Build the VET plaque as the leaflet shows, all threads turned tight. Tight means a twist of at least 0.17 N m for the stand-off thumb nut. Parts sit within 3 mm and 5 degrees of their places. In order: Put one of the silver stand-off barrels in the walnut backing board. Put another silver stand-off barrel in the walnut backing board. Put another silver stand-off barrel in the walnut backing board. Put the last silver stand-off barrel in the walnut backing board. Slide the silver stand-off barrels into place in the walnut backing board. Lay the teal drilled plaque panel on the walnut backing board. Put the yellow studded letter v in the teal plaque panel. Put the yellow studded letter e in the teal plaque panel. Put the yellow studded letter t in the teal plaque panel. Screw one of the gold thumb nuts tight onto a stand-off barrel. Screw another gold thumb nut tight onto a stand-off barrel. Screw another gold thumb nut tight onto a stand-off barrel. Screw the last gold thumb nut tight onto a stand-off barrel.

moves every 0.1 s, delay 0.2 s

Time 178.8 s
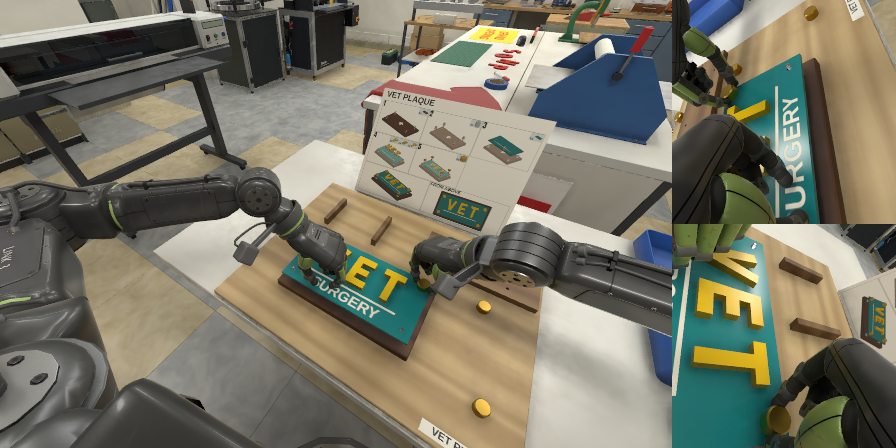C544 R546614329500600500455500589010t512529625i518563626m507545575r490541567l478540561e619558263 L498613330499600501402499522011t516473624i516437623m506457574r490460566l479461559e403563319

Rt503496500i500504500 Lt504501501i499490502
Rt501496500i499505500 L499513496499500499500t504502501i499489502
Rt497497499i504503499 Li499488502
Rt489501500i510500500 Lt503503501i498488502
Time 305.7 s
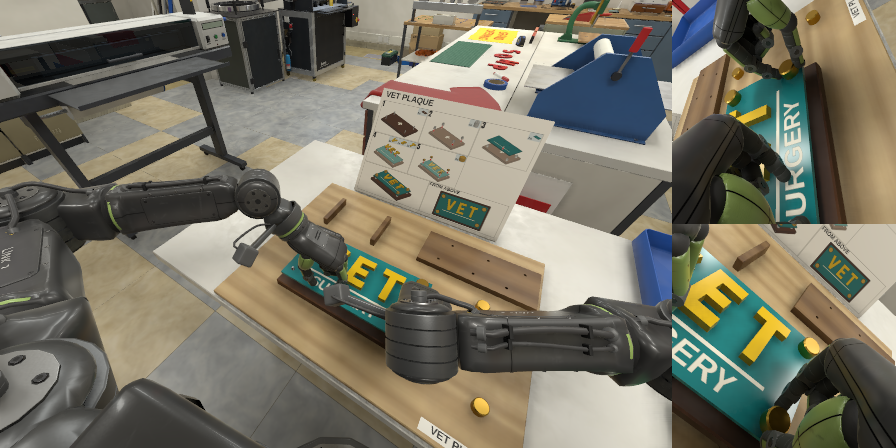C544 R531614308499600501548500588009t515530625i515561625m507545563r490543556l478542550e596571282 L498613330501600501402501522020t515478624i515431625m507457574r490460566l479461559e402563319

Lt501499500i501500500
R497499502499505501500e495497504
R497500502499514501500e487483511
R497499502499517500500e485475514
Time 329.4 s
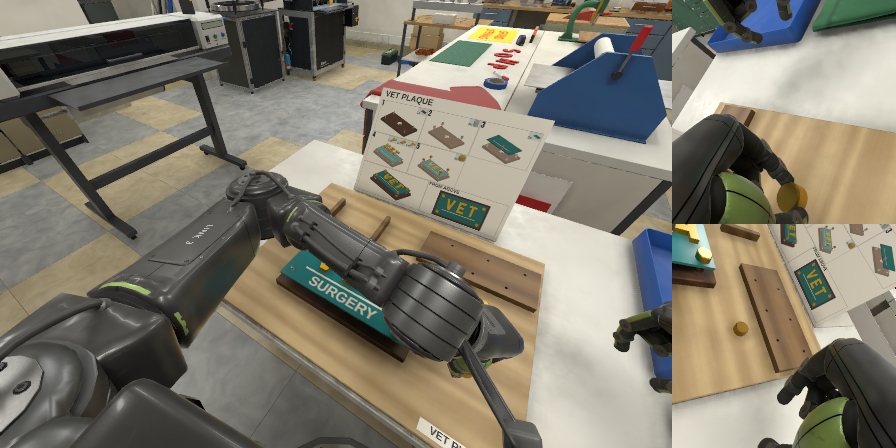C544 R598593286500600499478501598019t515523624i516571625m506544574r490540566l479539560e630550193 L547601289501600500405501470010t516471624i516438626m507455563r490458556l478458551e470568336

R449504518500493501500e504486552 L462500528
R450504518500493500500e500487556 L462499528
R450505517500493500500 L462499528500501500500
R449503518501493500500 L462499528
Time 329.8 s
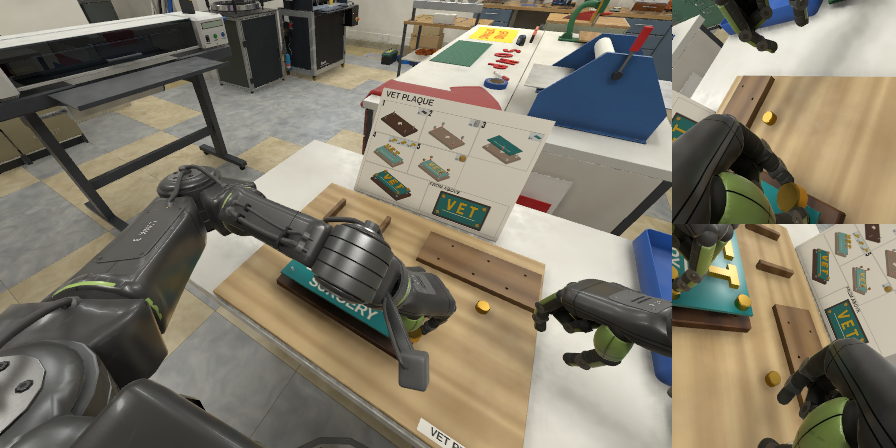C544 R577595294500600500467500594019t515523624i516571625m506544574r490540566l479539560e634545213 L531602302501600500405501470010t516471624i516438626m507455563r490458556l478458551e445567337

R450503518501493501500 L462499528500500501500
R450504517500492501500 L461499528
R450504518500492500500e477496556 L462499528
R451504518501493500500e471496553 L463500528
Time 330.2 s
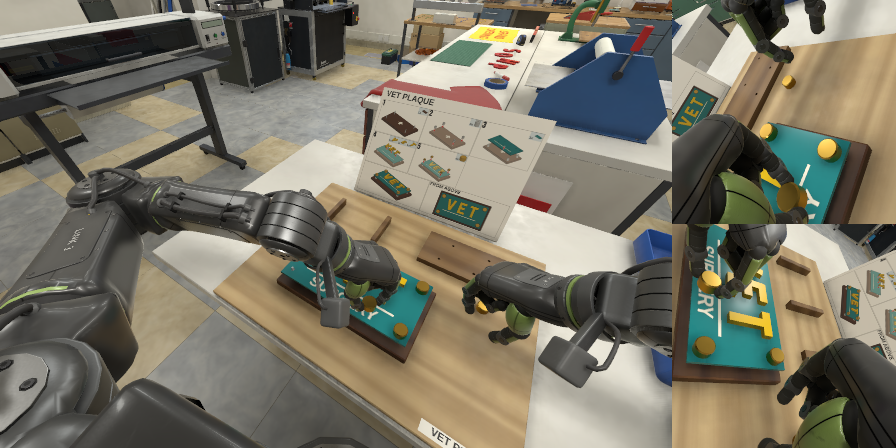C544 R555597302500600500457500590019t515523624i516571625m506544574r490540566l479539560e630542239 L515601314500600500404500471010t516471624i516438626m507455563r490458556l478458551e419564330

R451504517501493500500 L463499528
R451505517500493501500 L462499527
R453506516500493501500 L463499527
R461516513501495500500 L466500526
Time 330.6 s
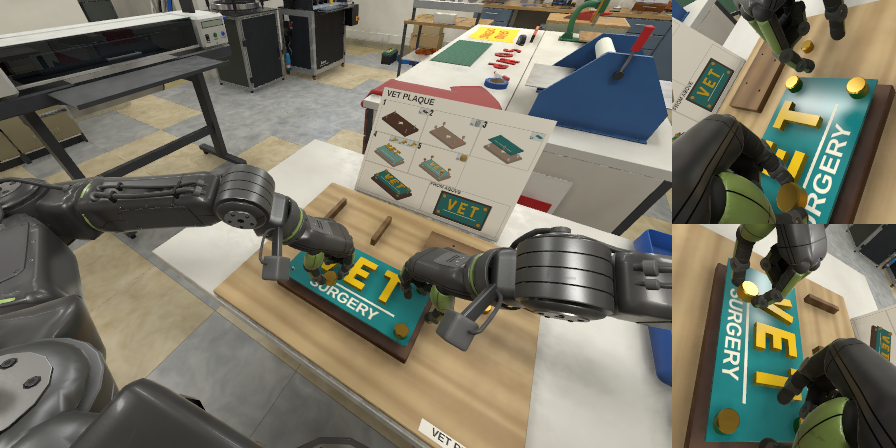C544 R534599310501600499447501585019t515523624i516571625m506544574r490540566l479539560e618541263 L499601327500600500405500470010t516471624i516438626m507455563r490458556l478458551e400560316

R472526510501497500500e475517524 L470501523
R486528504e486517513 L479505516
R497522500501499501500 L489508508
R502512498 L496505502
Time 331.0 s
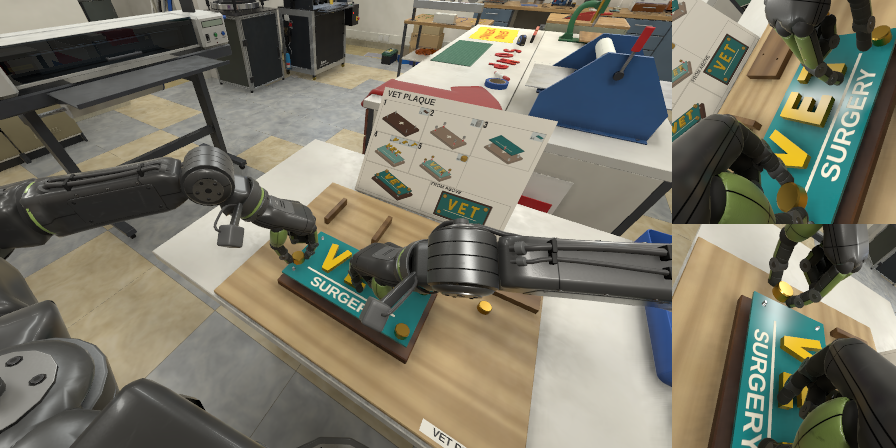C544 R516607317501600499440501580019t515523624i516571625m506544574r490540566l479539560e605546277 L484602339501600500405501470010t516471624i516438626m507455563r490458556l478458551e391556305

R502503499
hold
hold
hold
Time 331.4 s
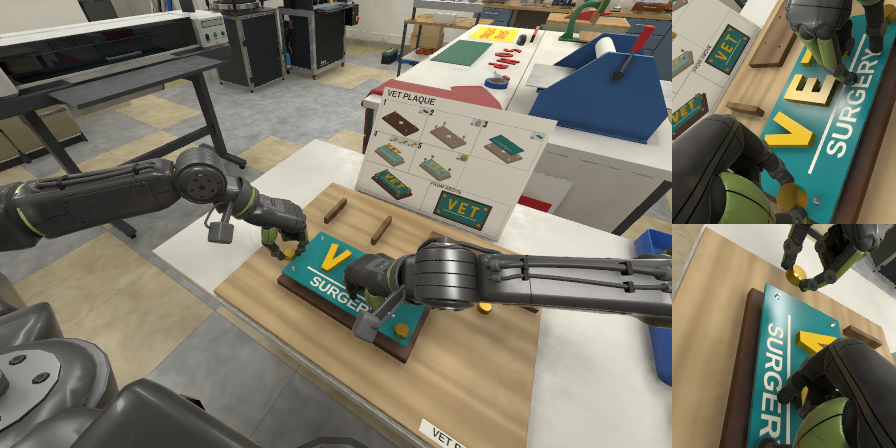C544 R515613317500600500439500579019t515523624i516571625m506544574r490540566l479539560e604550278 L480604341500600500405500470010t516471624i516438626m507455563r490458556l478458551e389555303

L501499498500501500500
R502499498
R503499497
Lt502487496r500499500
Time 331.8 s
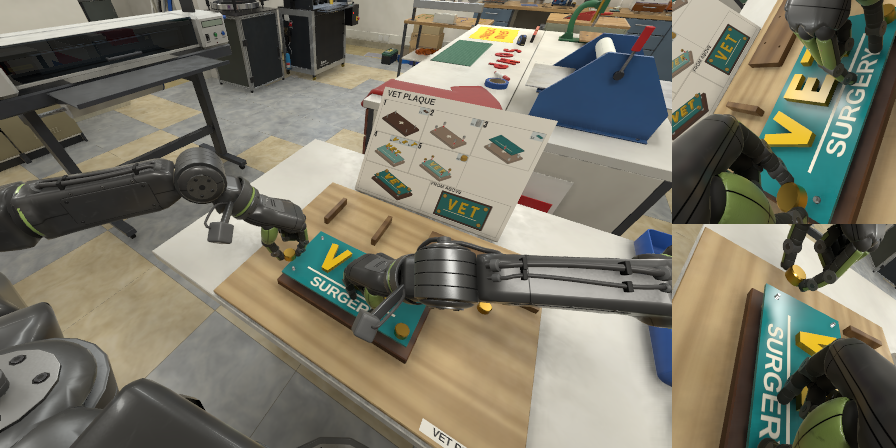C544 R515613317500600500439500579019t515523624i516571625m506544574r490540566l479539560e604550278 L480604341500600500404500471010t516471624i516438626m507455563r490458556l478458551e389555303

hold
hold
R500500499
R501503499
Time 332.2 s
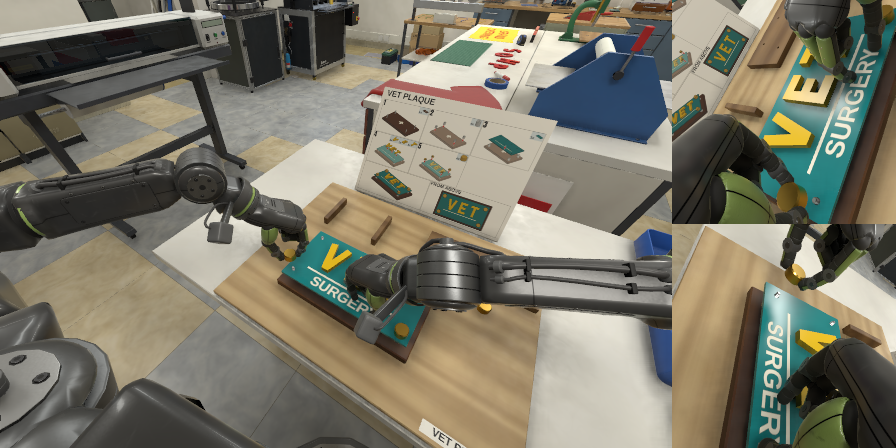C544 R516613317500600500439500580019t515523624i516571625m506544574r490540566l479539560e604550278 L480604341500600500404500471010t516471624i516437626m507455563r490457556l478458551e389556303

R501505499
R501506499
R501508499
R501511499i499501500
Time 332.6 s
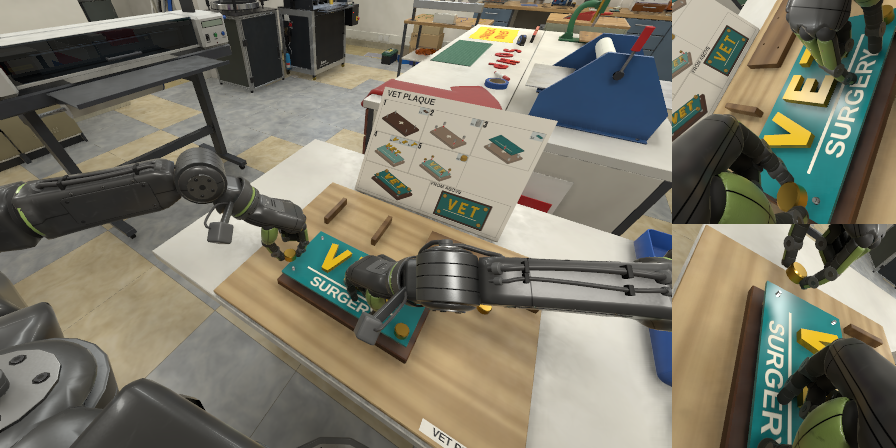C544 R516614317500600500439500579019t515523624i516570625m506544574r490540566l479539560e604551278 L480604341500600500404500471009t516471624i516437626m507455563r490457556l478458551e389556303

R501512499
hold
Ri500499500
Rt501507499i501494499m500500498r500500498l500500498
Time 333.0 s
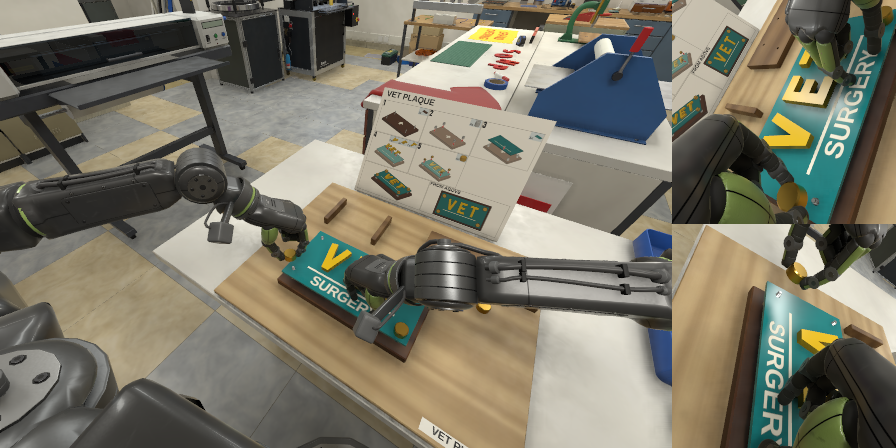C544 R515614318500600500439500579020t515522624i515570625m506544574r490540566l479539560e604551279 L480604341500600500404501471009t516471624i516437626m507455563r490457556l478458551e389556304

Rt502512498i502488498m500500497r500500497l500500497
R502513498t502515497i502486497m500500497l501500497 L501500500
R502513499t502514498i501491498m500500497r500500497l501501497 L502502499
Rt501499501i498511502m500500502r500500502l500500502 L502504499
Ri498514503r500500502l500500502 L502504499
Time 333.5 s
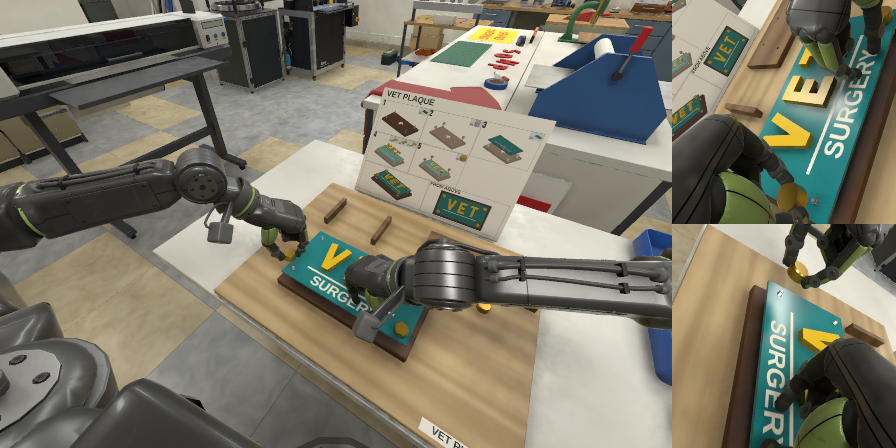C544 R515614317500600499439501579013t514524623i517560623m506544571r490540564l479539557e604551279 L480604341500600500404501471009t516471624i516437626m507455563r490457556l478458551e389556304

R501513501t502497502 L501503499
Rt502498502i499509502m500500502r500500502l500500502
Ri499509502l500500501
Rt503499502i499509501l500500501
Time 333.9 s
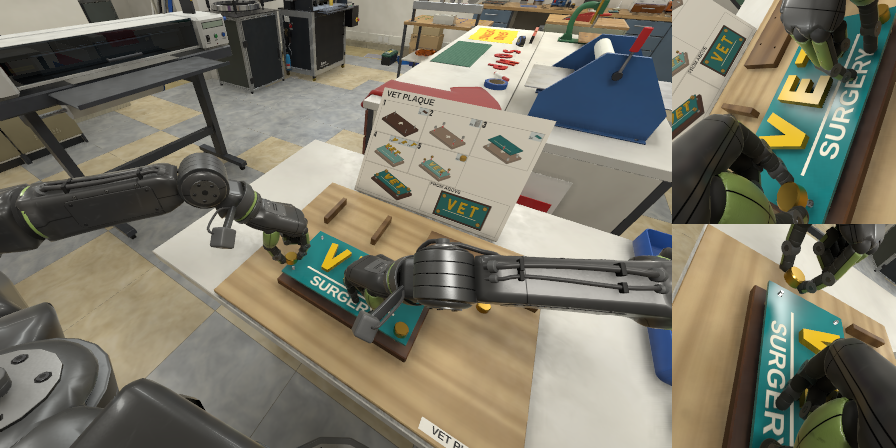C544 R515614317500600500439500579017t514523623i516565624m506544573r490540565l479539558e604551279 L481606341500600500404501471009t516471624i516437626m507455563r490457556l478458551e389556304

Ri499509501 L502501500
L502503500
Rt503499501 L502505500
Rt504499501 L501505500
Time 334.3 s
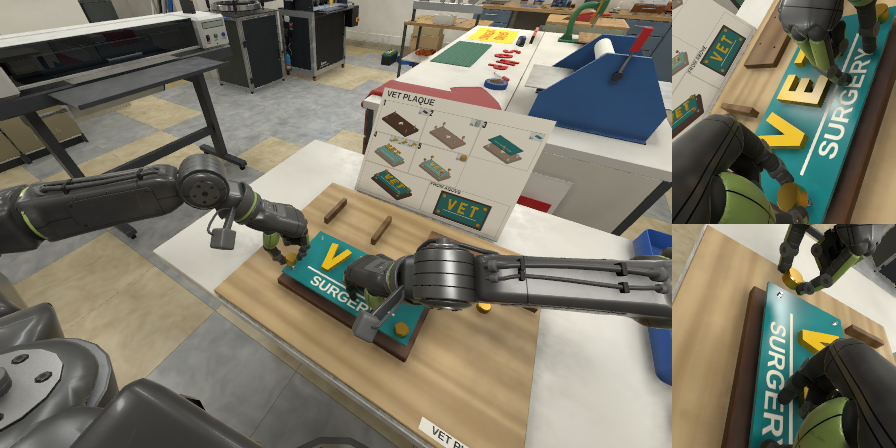C544 R515614318500600500439500579020t514523625i515572625m506544575r490540566l479539560e604551279 L481606341500600500404501471009t516471624i516437626m507455563r490457556l478458551e389556304

Ri500502500 L501504500
Ri500501500 L501504500
Rt504499500 L501504500
Ri500499500 L501504500
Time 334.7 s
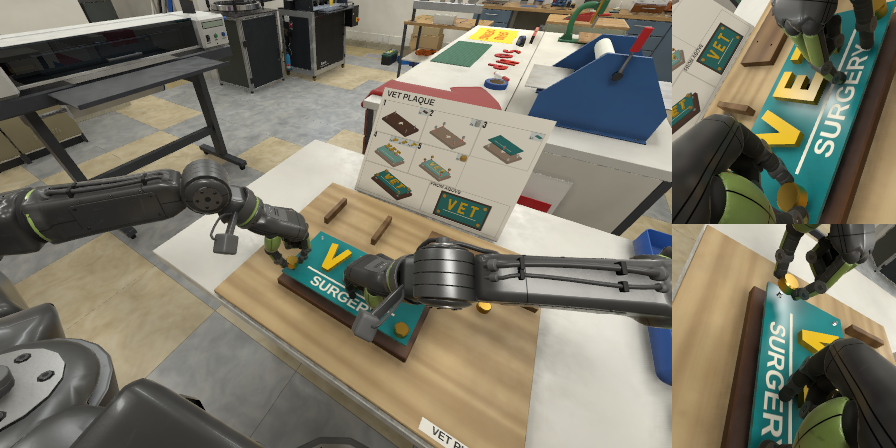C544 R515614318500600500439500579022t514522625i515574626m506544575r490540566l479539560e604551279 L481609340500600500404500471009t516471624i516437626m507455563r490457556l478458551e390557304

Rt504500500 L501504500
Ri499498500 L501504500
L501504500
L501504500
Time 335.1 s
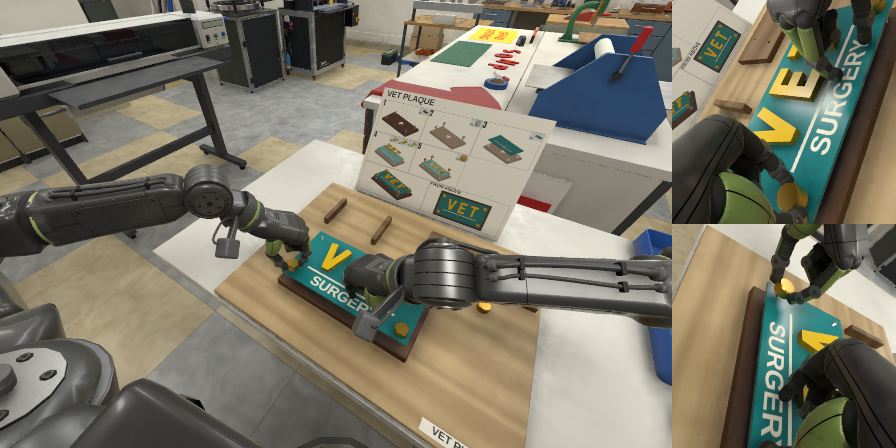C544 R515614318500600500439500579022t514521624i515574625m506544575r490540566l479539560e604551279 L481611340500600500404501471009t516471624i516437626m507455563r490457556l478458551e390557304

Ri500497500
Rt504502501 L501499500
Rt505502501
Ri501496500
Rt505502501
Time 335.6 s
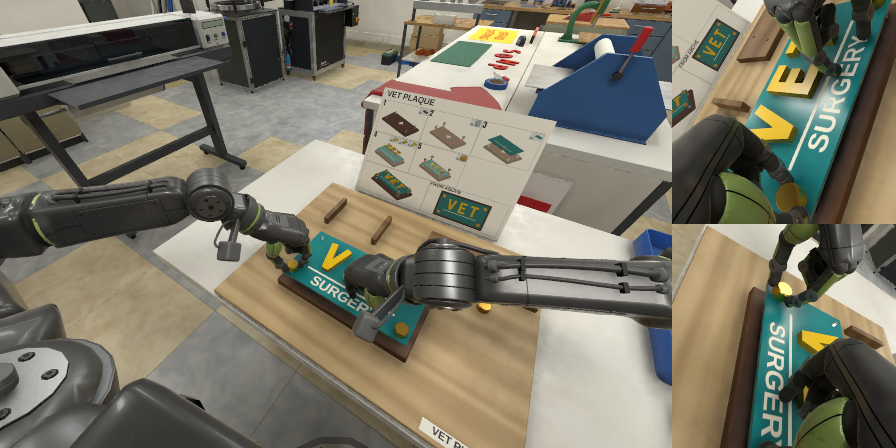C544 R515614318500600500439500579022t514522624i514573626m506544574r490540566l479539560e604551279 L481612340501600500404501471010t517471624i516438626m507455563r490457556l478458551e390557304

Ri501495500
Rt504503500
Ri500496499 Lt500490498i501510498
Lt500498499i500502499m500500501r500500501l500500501
Lt500505500i500495500m500500502r500501502l500501502
Rt505503500 Lm500500503r500501503
L500500500t501503500i499497500m500500503l501501502
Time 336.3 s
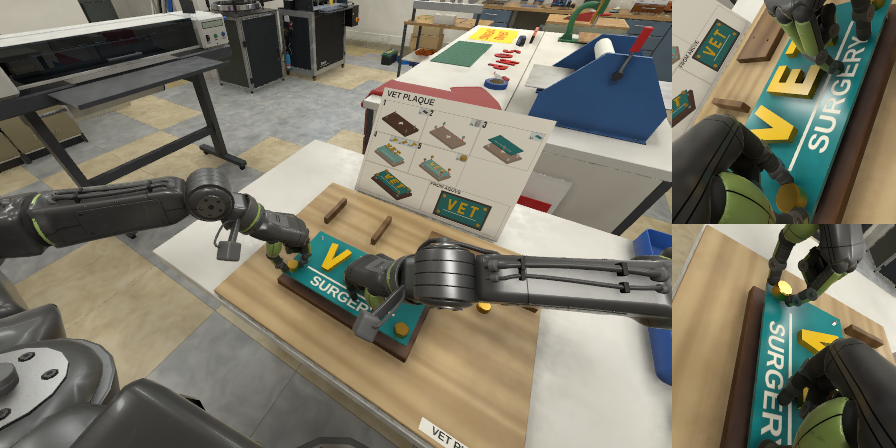C544 R515614318500600500439500579019t515522624i515569625m506544574r490540566l479539560e604551279 L481612340501600500404501471011t516472624i515437626m507455563r490457557l478458552e390557304

Rt504503500 Lt502501500i499499500m500500503r500500502
R502514498i499500500 Ll501500502
Lt501498500i500502500r500500501
Lt500494499i500506499m500500501r500500501l500500501
Ri500501501 Lt500489498i501511498m500500501r500500501
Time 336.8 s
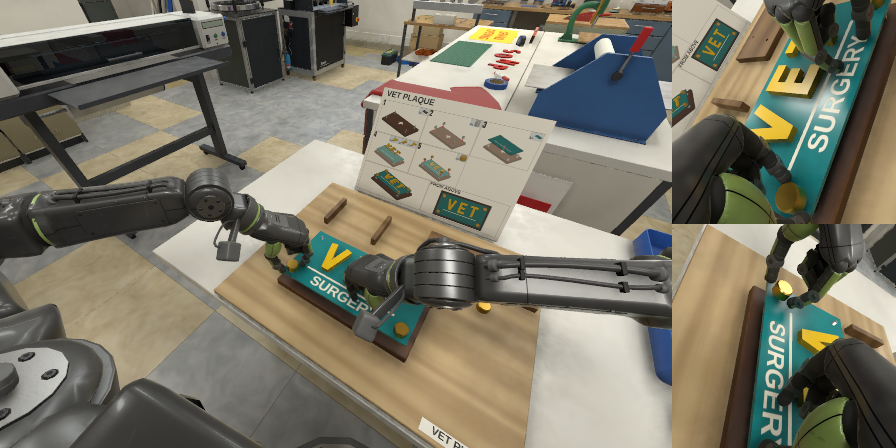C544 R515614318500600500439500579019t515522624i515569625m506544574r490540566l479539560e604551279 L481612340500600500404501471017t518476624i515433626m507456567r490458560l479460555e390557304

Rt505504501 Lt500487498i502513498l500500501
R502514498500501500500i500502501 Lt497490498m500500501r500500501
Lt497490498i503511497
Lt496489497
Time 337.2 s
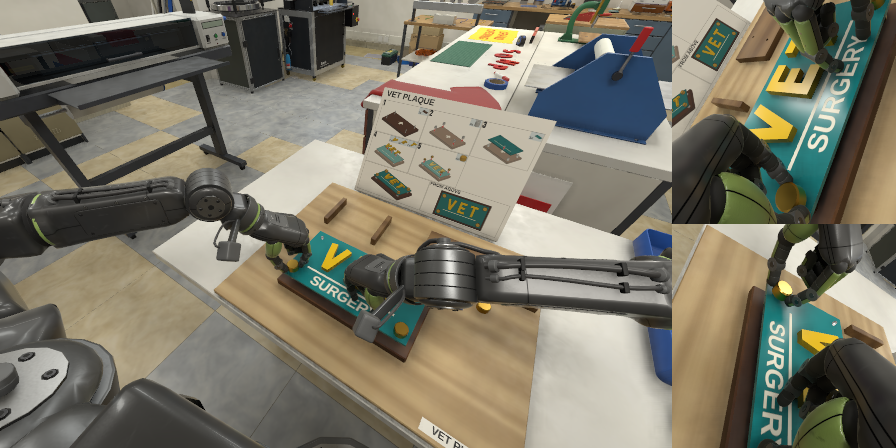C544 R515614318500600500439500579019t515523624i515569625m506544574r490540566l479539560e604551279 L481612340500600500404501471010t518471624i515437626m507456568r490458561l478460556e389557304

Ri500502500 Lt496489497i505511496m500500501
Ri500503500 Lt496488497i505512496
Lt496487498
Lt497486498i502512497
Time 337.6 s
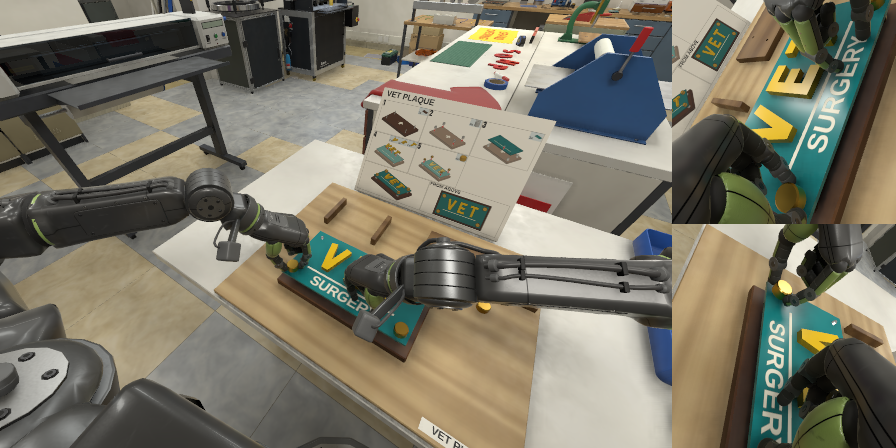C544 R515614318500600500439500579018t515523625i515569625m506544574r490540566l479539560e604551279 L481612340500600500404501471009t513471624i520438626m507456569r490458562l478460556e389557304

Rt504502500 Lt498485498i501512497
Ri499503501 Li500512497
Lt496497500i504501500
Lt496500499i505498500
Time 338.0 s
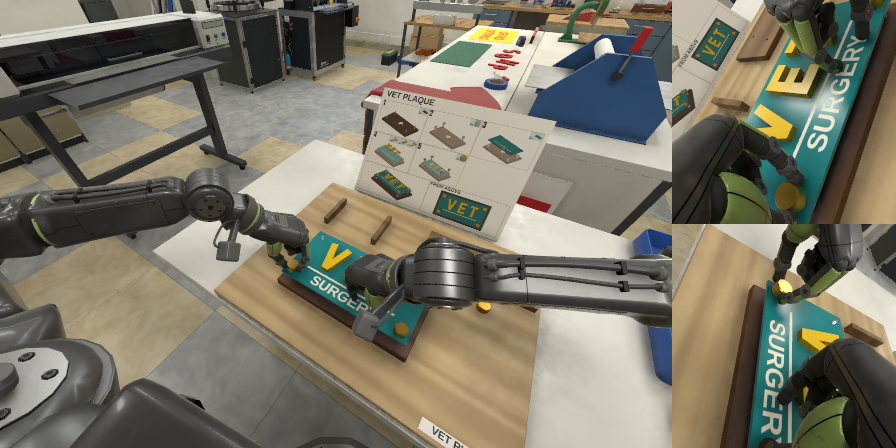C544 R515614318501600500439501579019t515523625i515570625m506544575r490540566l479539560e603551279 L481612340500600500404500471005t505468624i526442626m507456570r490458562l478460556e389557304

Ri499504500 Lt497501499i504496500
Lt502504499i498494500
Ri500505500 Lt510507500i491492500
Lt515507500i486494500
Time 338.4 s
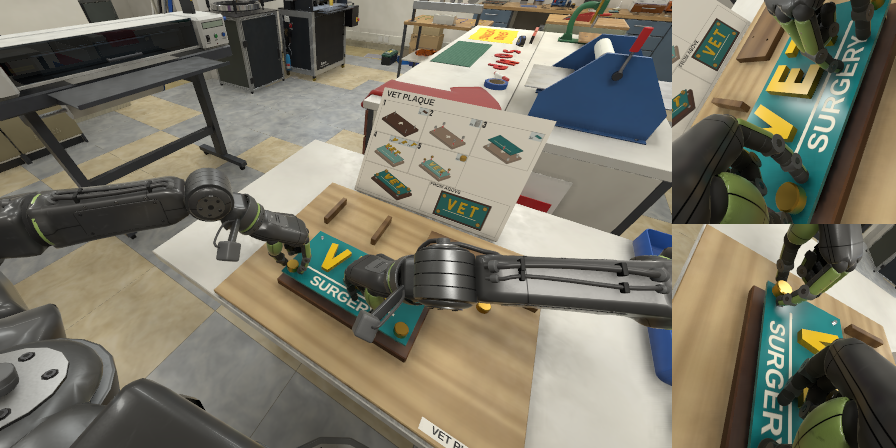C544 R515614318500600500439500579019t515523624i515570625m506544575r490540566l479539560e604551279 L481612340500600500404501471006t501469624i531440625m507456570r490458562l478460556e389557304

Ri500504501 Lt514503500i488497500
Lt508497500i493503500
Lt503491499i498509499
Rt504501500 Lt501488498i501513498
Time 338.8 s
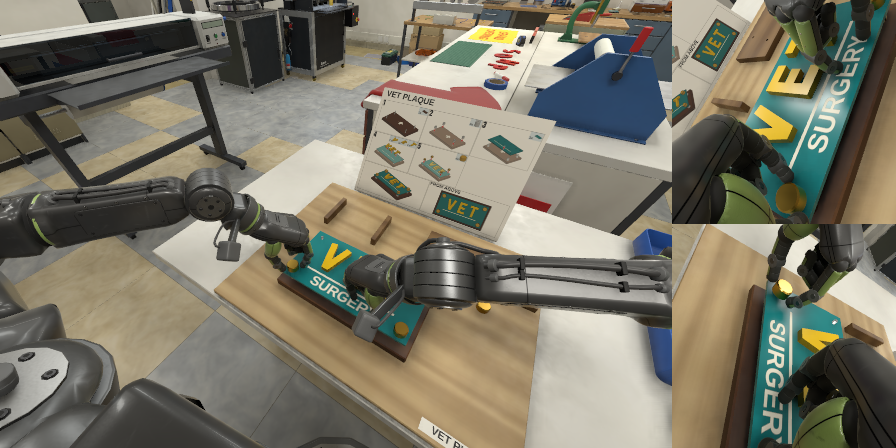C544 R515614318500600500439501579019t515523624i515571625m506544575r490540566l479539560e603551279 L481612340500600500404501471016t516475624i516434626m507456570r490458562l478460556e389557304

Ri499503501 Lt498489498i502512497
Lt497490498
Lt496489498i503511497
Lt496489497i504511496r500500501
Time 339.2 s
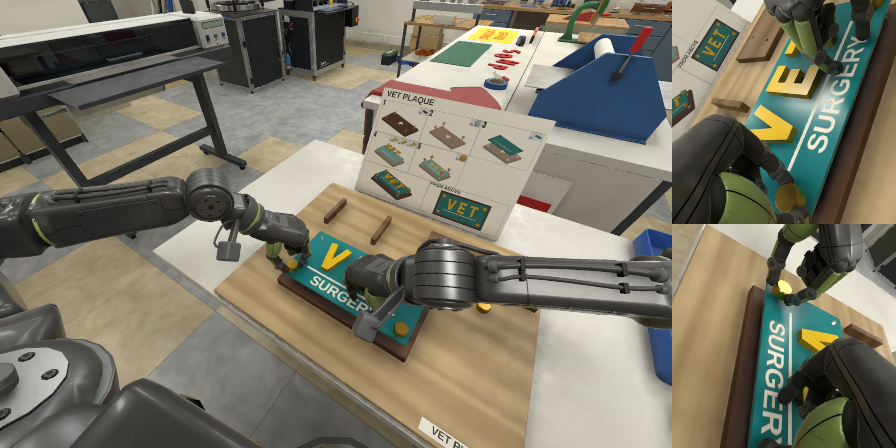C544 R515614318500600500439500579019t515523624i515570625m506544574r490540566l479539560e604551279 L481612340500600500404501471010t517471624i516438626m507456570r490458562l478460556e389557305

Lt496488497i505511496
Lt495487497i504512496
Rt505502501 Lt496486498i503512497
Ri500505501 Lt498485498i502512497
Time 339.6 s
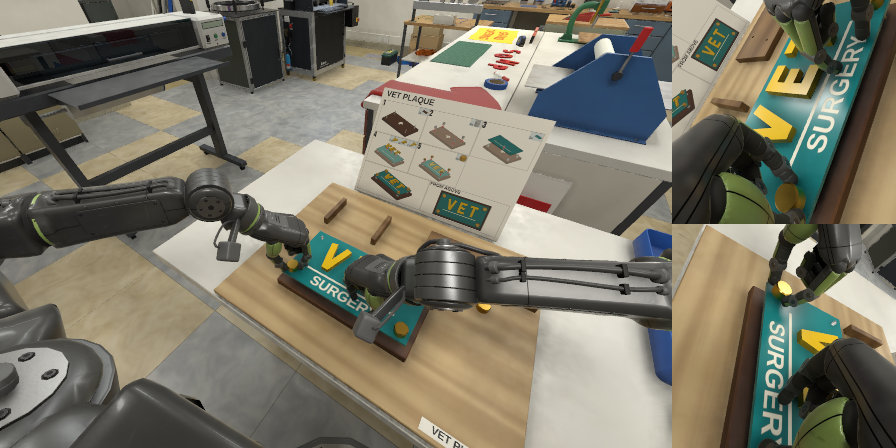C544 R515614318500600500439499579019t515523624i515570625m506544574r490540566l479539560e604551279 L481612340500600500404500471009t512471624i521439625m507456570r490458563l478459556e389557305

Li500512497
Lt496496499i503502500
Lt495499499i504498500
Lt495500499i505497500
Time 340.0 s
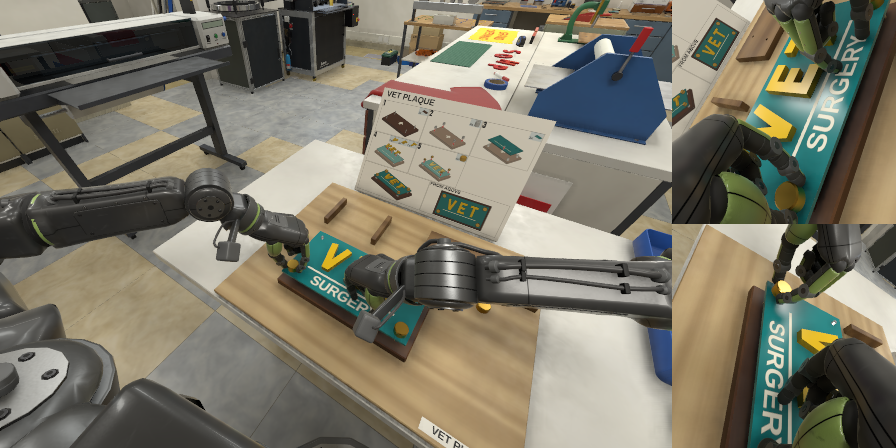C544 R515614318500600500439500579019t515523624i515571626m506544574r490540566l479539560e604551279 L481612340500600500404500471004t505468625i527443625m507456570r490458563l478459556e389557304

Lt499503500i501495500
Lt507506500i494493500
Rt504501501 Lt513507500i487493500
Ri499505500 Lt515505500i486495500
